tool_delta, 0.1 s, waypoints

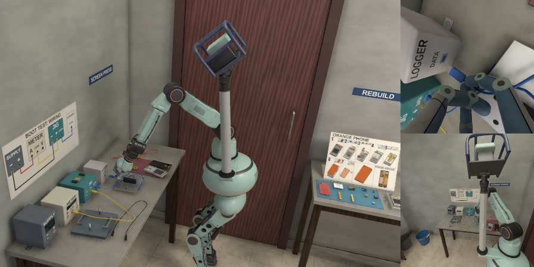R -391 1159 1759, -50 86 7, 83 50 -22, 10, tips 0 25 106, 7 0 140, -6 0 140. Base. Camera 2006, 3 43 90, 100 -8 0

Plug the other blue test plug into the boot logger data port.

R501498502497500500497i489499494m511499494 B500501500
